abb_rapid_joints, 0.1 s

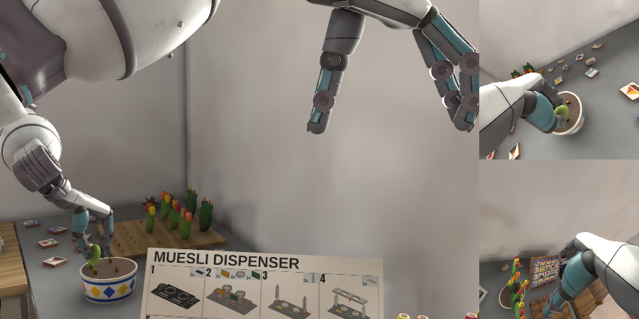R joints 71 69 -32 92 47 -91 42, 697 -651 560, 8 -6 -99, 80 -59 10, 119, tips 21 -14 152, 30 130 154, 6 130 155. L joints 68 53 -97 134 19 -94 110, 461 170 133, 1 0 -100, -92 -39 -1, 8, tips 22 -43 153, 34 -72 155, 9 -72 154. Torso joints 558. Camera 363 -1115 629, 34 92 -21, 94 -35 1
T_ROB_R: MoveAbsJ [70.8,68.6,-31.5,91.9,47.0,-91.2,42.0], vmax, fine, tool0;
T_ROB_R: g_MoveTo 119.0;
T_ROB_R: Set_thumb [21.3,-13.6,151.9];
T_ROB_R: Set_index [29.9,129.6,153.6];
T_ROB_R: Set_middle [5.7,130.3,154.5];
T_ROB_L: MoveAbsJ [68.2,53.2,-97.2,134.4,18.5,-93.8,109.9], vmax, fine, tool0;
T_ROB_L: g_MoveTo 8.5;
T_ROB_L: Set_thumb [21.9,-43.2,153.2];
T_ROB_L: Set_index [33.7,-72.1,154.5];
T_ROB_L: Set_middle [9.3,-71.9,154.1];
Set_torso [557.6];

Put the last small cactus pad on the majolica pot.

T_ROB_R: Set_thumb [21.2,-13.5,151.9];
T_ROB_R: Set_index [30.0,129.5,153.6];
T_ROB_R: Set_middle [5.7,130.2,154.5];
T_ROB_L: MoveAbsJ [68.0,51.7,-97.0,133.7,18.5,-95.3,110.4], vmax, fine, tool0;
T_ROB_L: g_MoveTo 0.0;
T_ROB_L: Set_thumb [23.5,-52.2,150.9];
T_ROB_L: Set_index [32.7,-67.0,152.8];
T_ROB_L: Set_middle [9.0,-68.7,152.9];
